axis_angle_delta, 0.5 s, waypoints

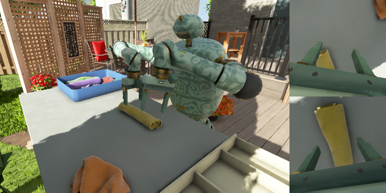R 533 -22 882, 3 -1 -100, -100 -6 -3, 86. L 595 198 942, 23 1 -97, 85 -48 20, 70. Base. Camera 975 620 1232, -58 -72 -39, -78 62 1

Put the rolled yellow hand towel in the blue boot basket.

right position: 0.0 3.0 -1.0; rotation: 0.24 0.79 -0.56 1.5; gripper: 8.9
left position: 6.1 4.1 2.2; rotation: 0.33 -0.42 -0.85 24.0
base: 0.0 0.0 0.0
